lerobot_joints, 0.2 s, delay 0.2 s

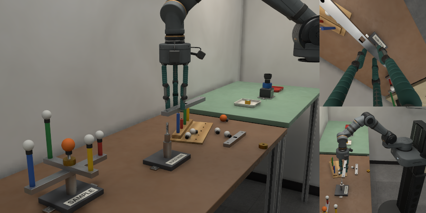R joints 0 -11 41 89 -16 59 -80, 624 78 990, -1 0 -100, -96 27 1, 38. Torso joints 839. Base. Camera 327 1143 1253, 30 -92 -24, -95 -31 0
{"j1.pos": 0.0, "j2.pos": -10.6, "j3.pos": 41.4, "j4.pos": 88.6, "j5.pos": -15.6, "j6.pos": 59.3, "j7.pos": -79.8, "grip.pos": 30, "t1.pos": 839.4, "forward.pos": 0.0, "left.pos": 0.0, "turn_left.pos": 0.0}

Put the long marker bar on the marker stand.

{"j1.pos": -2.1, "j2.pos": -10.4, "j3.pos": 46.4, "j4.pos": 81.7, "j5.pos": -16.3, "j6.pos": 61.0, "j7.pos": -78.6, "grip.pos": 1, "t1.pos": 839.5, "forward.pos": -0.1, "left.pos": 0.0, "turn_left.pos": 0.0}
